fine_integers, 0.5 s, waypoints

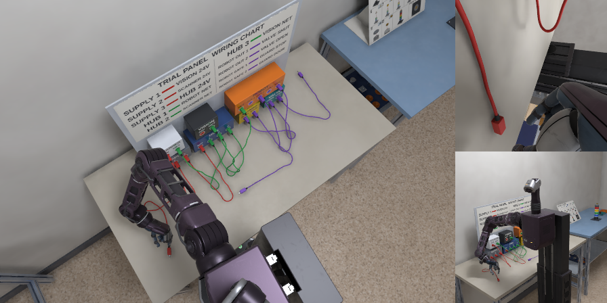R 226 -287 59, 31 71 -64, -93 37 -4, 16, tips 13 19 104, 13 60 105, 6 36 62, -8 34 55, -18 32 50. Base. Camera 62 -43 1322, -17 -34 -92, -88 47 -1
22594,-28713,5852,-13275,19157,5806,1631,1292,1898,10401,1279,5972,10507,560,3606,6208,-810,3408,5544,-1786,3250,5004,0,0,0

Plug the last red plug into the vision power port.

21519,-28896,5452,-13649,19277,6312,1636,1362,1897,10401,1267,6030,10478,558,3598,6171,-819,3418,5459,-1760,3249,4988,5,-5,4
